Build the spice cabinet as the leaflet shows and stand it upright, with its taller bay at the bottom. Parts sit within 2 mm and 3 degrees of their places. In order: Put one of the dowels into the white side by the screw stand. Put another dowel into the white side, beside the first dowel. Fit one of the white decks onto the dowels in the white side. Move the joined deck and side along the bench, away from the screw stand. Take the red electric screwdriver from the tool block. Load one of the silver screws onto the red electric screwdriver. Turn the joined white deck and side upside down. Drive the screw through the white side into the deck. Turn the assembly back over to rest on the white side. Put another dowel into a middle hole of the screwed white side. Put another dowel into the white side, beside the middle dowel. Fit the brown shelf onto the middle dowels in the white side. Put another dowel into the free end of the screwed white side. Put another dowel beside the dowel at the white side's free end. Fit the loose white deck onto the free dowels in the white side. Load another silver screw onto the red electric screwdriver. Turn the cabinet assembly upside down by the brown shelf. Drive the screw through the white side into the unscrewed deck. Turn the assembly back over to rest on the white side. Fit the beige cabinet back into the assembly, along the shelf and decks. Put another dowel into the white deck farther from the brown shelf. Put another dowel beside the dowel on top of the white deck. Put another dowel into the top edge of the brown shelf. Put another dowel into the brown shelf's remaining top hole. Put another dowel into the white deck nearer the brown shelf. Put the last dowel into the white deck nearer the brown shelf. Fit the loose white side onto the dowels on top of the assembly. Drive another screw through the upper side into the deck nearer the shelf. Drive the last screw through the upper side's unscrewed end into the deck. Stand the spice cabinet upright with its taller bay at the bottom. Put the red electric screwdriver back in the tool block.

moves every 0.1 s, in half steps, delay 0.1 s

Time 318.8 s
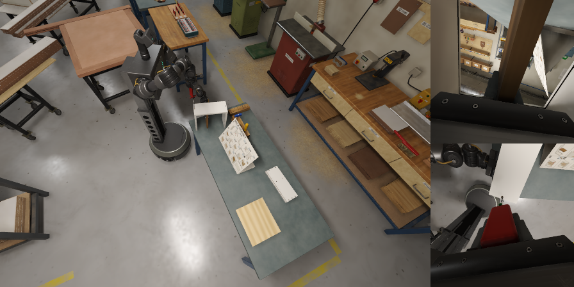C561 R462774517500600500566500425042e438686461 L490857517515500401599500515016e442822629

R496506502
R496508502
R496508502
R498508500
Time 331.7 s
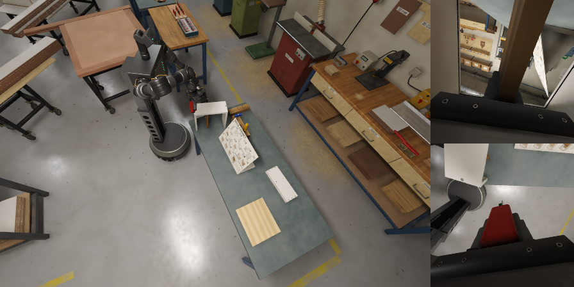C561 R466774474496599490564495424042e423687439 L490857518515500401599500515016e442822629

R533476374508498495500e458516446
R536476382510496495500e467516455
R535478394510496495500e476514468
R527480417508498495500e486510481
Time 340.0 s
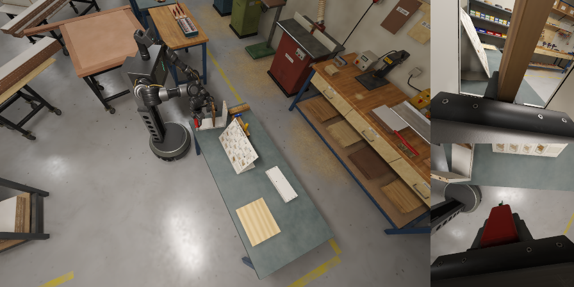C561 R477767439501600500566499425042e415691428 L506859520518500402402500482016e451814612

L496506502
L496508502
L496494502
hold
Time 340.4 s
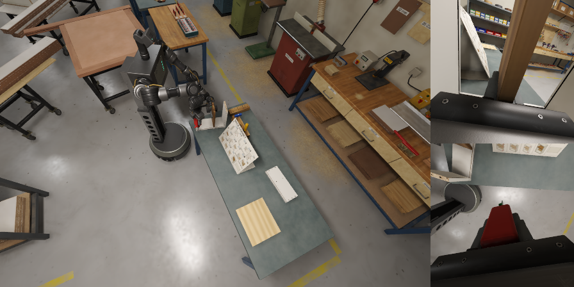C561 R476767439501600500566499425042e415691428 L506859520518500402402500482016e451814610

L498494502498500502500
hold
hold
hold
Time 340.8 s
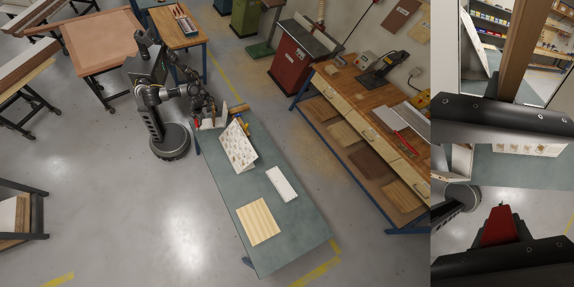C561 R477767439501600500566499425042e415691428 L506860520518500402402500482016e451814612

hold
hold
L498496500500500500500
L498502500502500498524
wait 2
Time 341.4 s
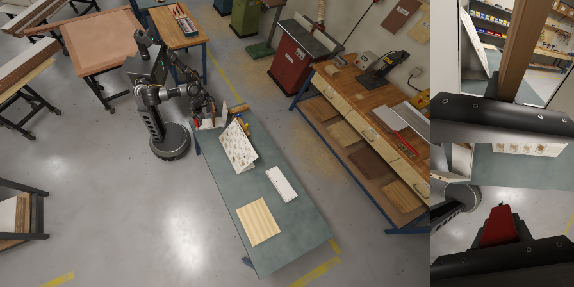C561 R477767440501600500566499425042e415691428 L506860520518500402402500482016e451814611

hold
hold
L500504502
L499502506
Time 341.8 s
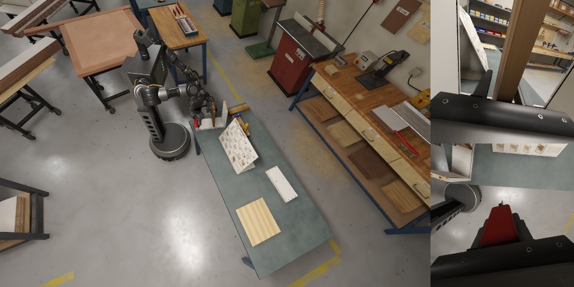C561 R476767439501600500566499425042e415691428 L506860520518500402402501482040e451814611

L493500531
L488498560
L485500584
L483498588
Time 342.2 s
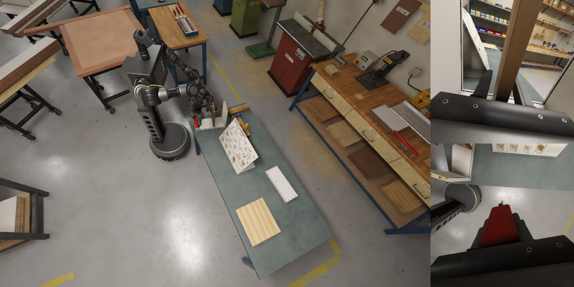C561 R476767439501600500566499425042e415691428 L505860527518501402402501482040e453812622

L484494590
L483484586
L487450568
L493412549
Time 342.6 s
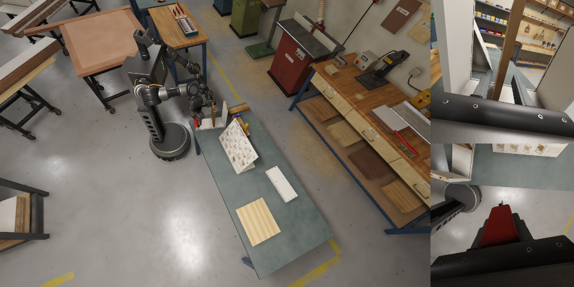C561 R476767440501600500566499425042e415691428 L502858544518501402402501482040e456806640

L498386536
L497380532
L497378530e519406578
L497378530e510410571
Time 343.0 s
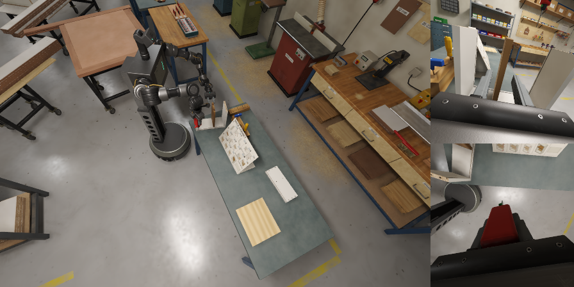C561 R476767440501600500566499425042e415691428 L501836552519501402402501481040e462787657

L497378530
L497376530
L497386528
L499396526
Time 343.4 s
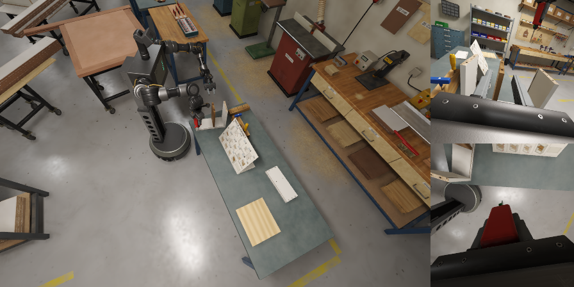C561 R476767440501600500566499425042e415691428 L501813558518501402402501482040e462769669

L498420520e493442531
L498444514
L499472508
hold
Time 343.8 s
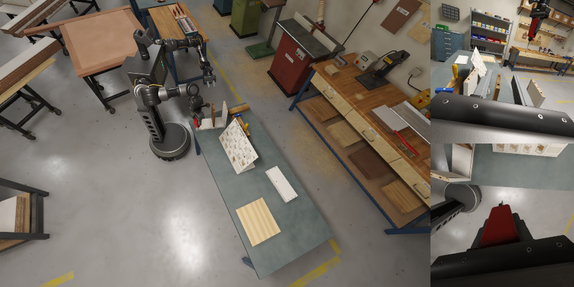C561 R476767440501600500566499425042e415691428 L500798561518501402402501482040e461760674

hold
L500500500
hold
L500500500
L502502500
hold
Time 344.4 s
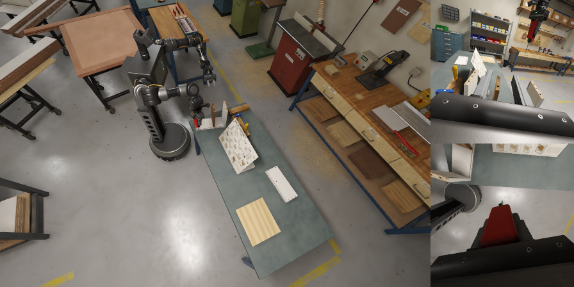C561 R476767440501600500566499425042e415691428 L501798561518501402402501482040e461760674

hold
hold
hold
B500500496
B500500490
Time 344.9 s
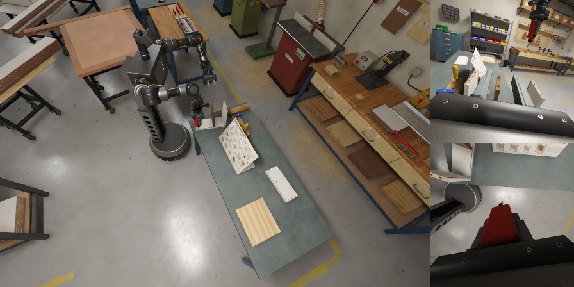C561 R476767439501600500566499425042e415691428 L501798561518501402402501482040e461760674

B500500482
B500500474
R497498496 L497498496 B500500466
B500500459
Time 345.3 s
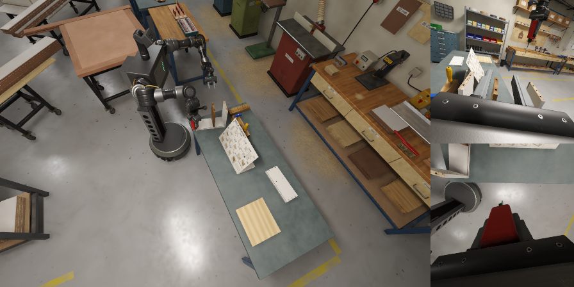C561 R466767430501600499559499419042e406691424 L501798549509501400400501491040e469760667

B500500453
B500500447
R496496501 B500500441
B500500436
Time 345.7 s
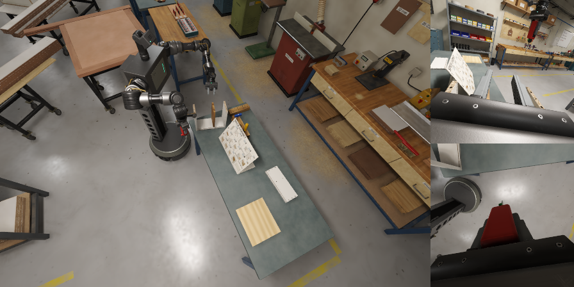C561 R448767417501600499548499412042e385691419 L498798531496501400400501504040e484760649

L497500499 B500500430
R497498499 B500500425
B500500421
B500500417
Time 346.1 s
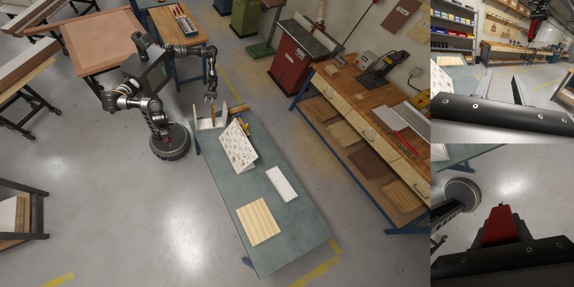C561 R417767402500600499529499404042e356691417 L490798502475501403403501525040e501760621

B500500414
L498498501 B500500412
B500500412
B500500412
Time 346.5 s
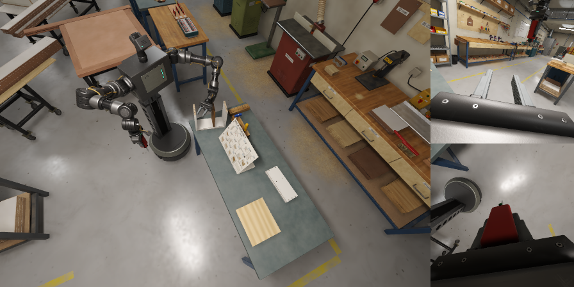C561 R376767393500600499504499400042e321691422 L472798472452501412412501548040e512760585

B500500411
B500500411
B500500413
B500500415
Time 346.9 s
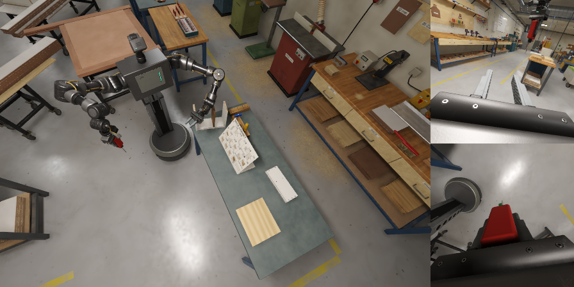C561 R335767394500600499479499402042e289691436 L447798447432501427427501568040e514760546

B500500416
B500500421
B500500425
B500500429
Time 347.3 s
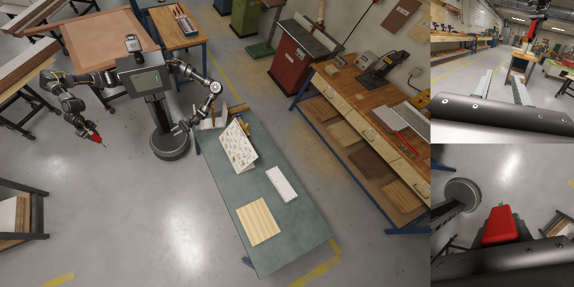C561 R297767404500600499457499410042e263691456 L419798430417501445445501583040e507760511

B500500434
B500500439
B500500445
B500500453
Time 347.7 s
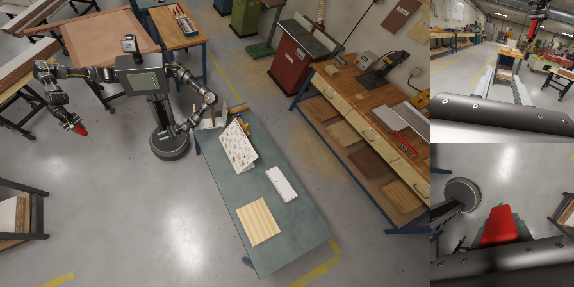C561 R271767418500600499442499419042e246691475 L395798421408501460460501592040e497760485

L504500500 B500500459
R504496500 B500500465
B500500472
R504498500 B500500480
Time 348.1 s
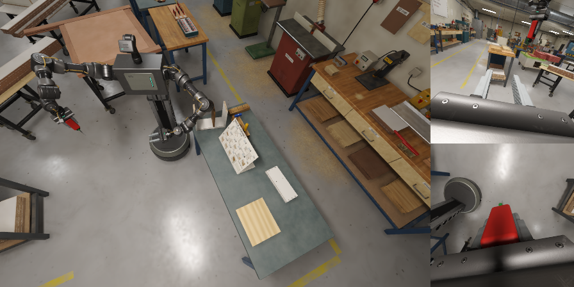C561 R257767428500600499433499425042e239691487 L381798418405501470470501595040e489760472

R504498500 L502500502 B500500488
L504500502
R504496500 B502500499
B506500500
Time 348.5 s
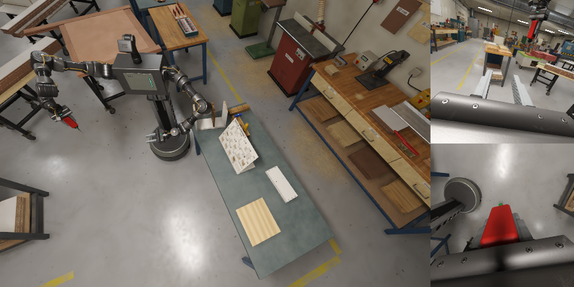C561 R255767430500600499432499427042e237691490 L379798418404501472472501596040e487760469

B511500500
B515500500
B520500500
B524500500
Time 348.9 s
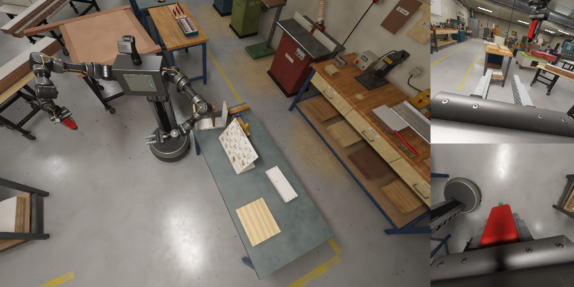C561 R255767424500600499432499427042e237691484 L379798412404501472472501596040e487760463

B528500500
B532500500
B536500500
B540500499
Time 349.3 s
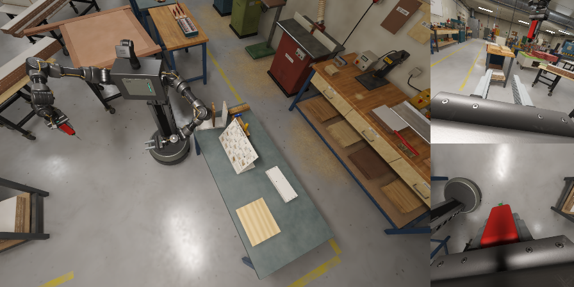C561 R255767412500600499432499427042e237691471 L379798400404501472472501596040e487760450

B544500499
B548500499
B550500499
B553500499
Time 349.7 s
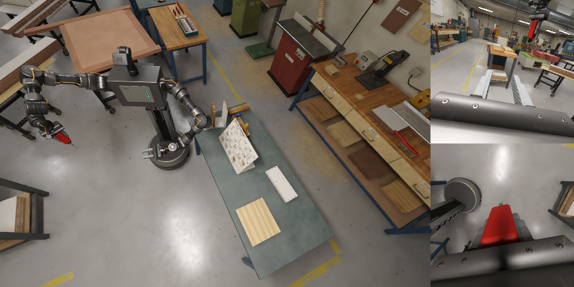C561 R255767393500600499432499427042e237691453 L378798380404501472472501596040e487760431

B557500499
B560500499
B564500499
B566500499
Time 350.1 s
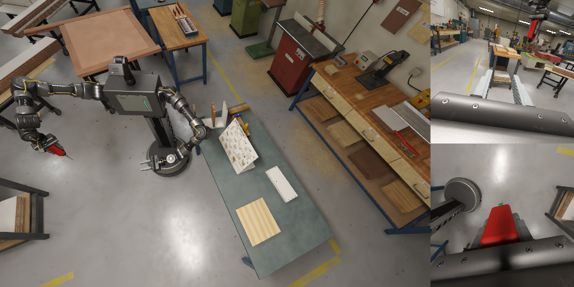C561 R255767369500600499431499427042e237691428 L378798356404501473473501596040e487760406

B568500499
B569500499
B571500499
B573500499
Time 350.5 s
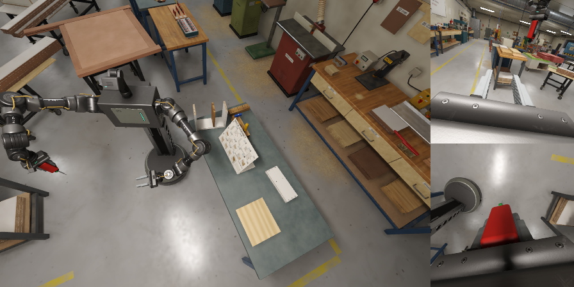C561 R254767340500600499431499427042e237691400 L378798327404501473473501596040e487760377

B575500499
B576500499
B578500499
B579500499
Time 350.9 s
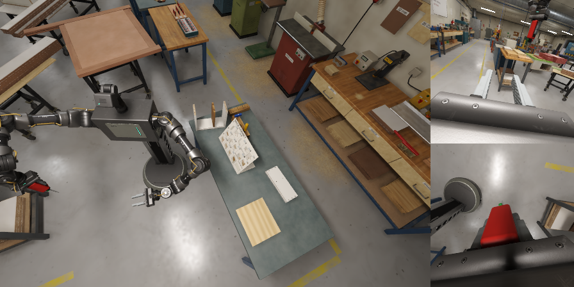C561 R254767309500600499431499428042e237691369 L378798296404501473473501596040e486760345

B579500499
B580500499
B579500498
B579500498
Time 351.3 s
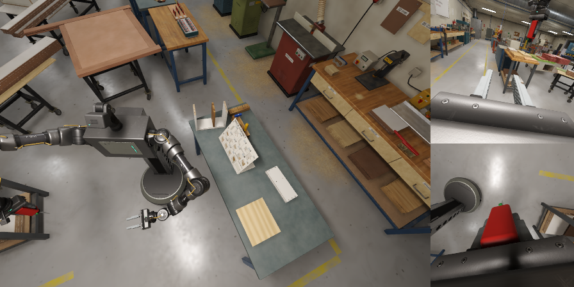C561 R254767276500600499431499428042e237691337 L377798263404501473473501596040e486760312

B578500499
B577500499
B577500499
B576500499
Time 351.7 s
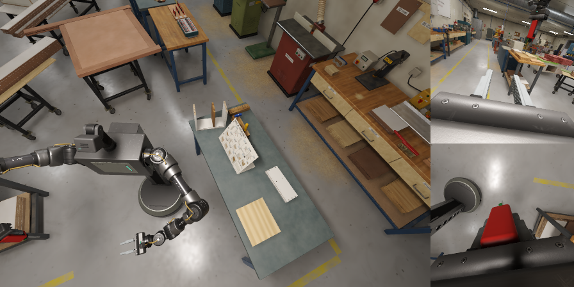C561 R253767245500600499431499428042e236691305 L376798231403501474474501597040e485760280

B575500499
B574500498
B571500498
B568500499
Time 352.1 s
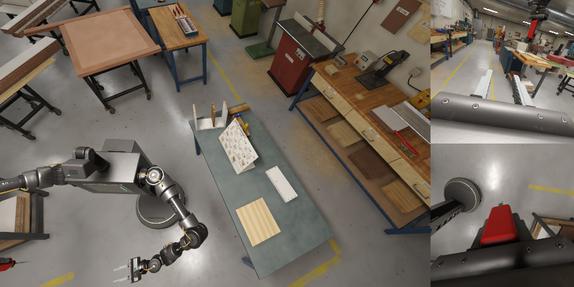C561 R252767215500600499430499428042e236691275 L376798200403501474474501597040e485760249

B566500499
B564500499
B562500499
B558500499
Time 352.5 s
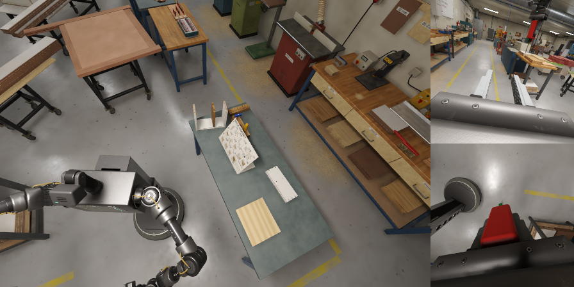C561 R252767189500600499430499428042e235691249 L375798174403501474474501597040e484760222

B556500499
B552500499
B549500500
B544500500
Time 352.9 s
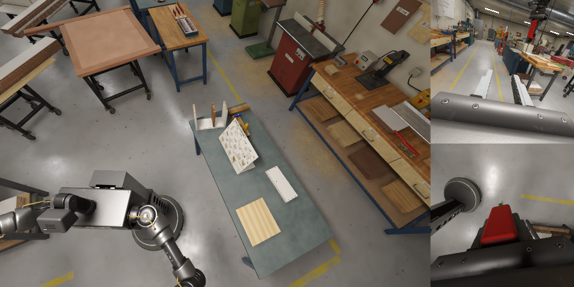C561 R251767167500600499430499429042e235691227 L374798151403501475475501597040e484760200

B542500499
B538500499
B534500499
B529500500
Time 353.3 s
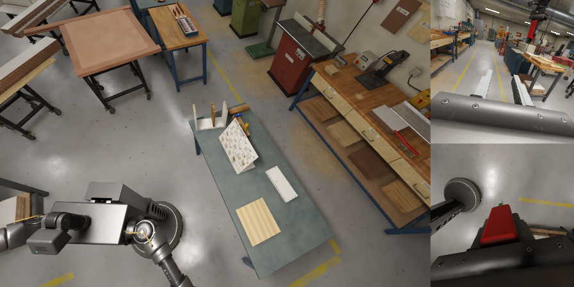C561 R250767151500600499430499429042e234691211 L374798135403501475475501597040e483760184

B525500500
B521500500
B517500500
B513500500
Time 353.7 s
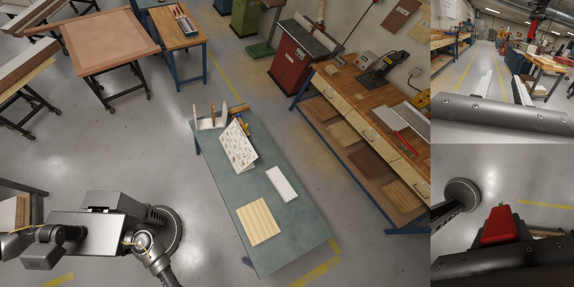C561 R250767142500600499430499429042e234691203 L373798127403501475475501597040e483760175

B508500500
hold
B501500504
B500500513
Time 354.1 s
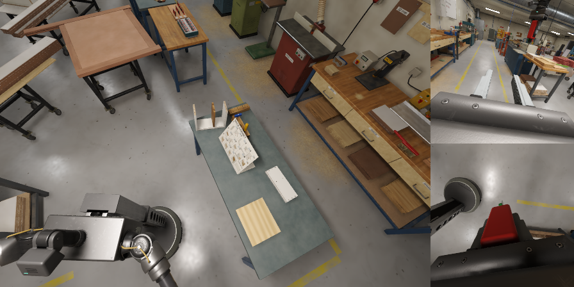C561 R250767140500600499430499429042e234691200 L373798124403501475475501597040e483760173

B500500526
R506498498 L504500500 B500500538
R508498496 B500500548
L508500498 B500500556
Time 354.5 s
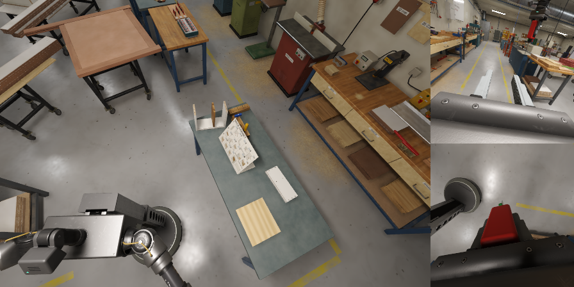C561 R266767128500600499439499421042e241691188 L390798127407501464464501593040e491760185

R504496500 B500500564
B500500571
R502496502 L501498504 B500500577
B500500581
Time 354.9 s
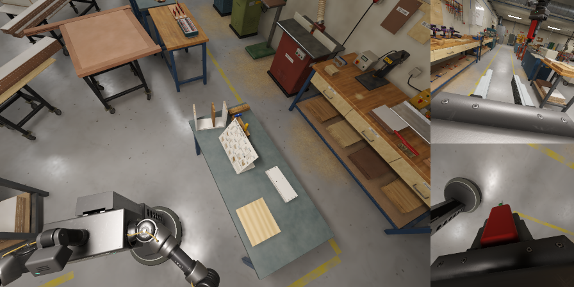C561 R291767113500600499453499411042e258691166 L414798135415501448448501585040e504760213

B500500584
B500500583
R501496503 B500500582
B500500579
